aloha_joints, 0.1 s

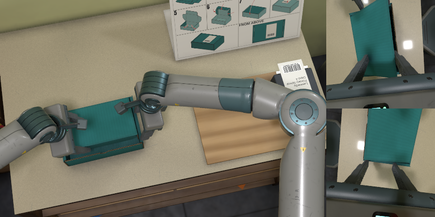R joints 103 22 -108 92 -74 68 -25, 629 -31 82, 0 18 -98, 100 1 0, 74. L joints 110 38 -114 105 -76 59 -29, 625 141 104, 12 -26 -96, -99 -2 -12, 77. Torso joints 585. Base. Camera 255 -6 1324, 31 -7 -95, -22 -97 0
[1.920, 0.667, -1.985, 1.825, -1.326, 1.032, -0.503, 0.60, 1.804, 0.382, -1.878, 1.613, -1.283, 1.181, -0.431, 0.58, 0.585, 0.000, 0.000, 0.000]

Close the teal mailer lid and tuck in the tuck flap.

[1.932, 0.680, -2.007, 1.886, -1.325, 1.020, -0.464, 0.58, 1.799, 0.378, -1.886, 1.615, -1.291, 1.180, -0.427, 0.58, 0.583, 0.000, 0.000, 0.000]
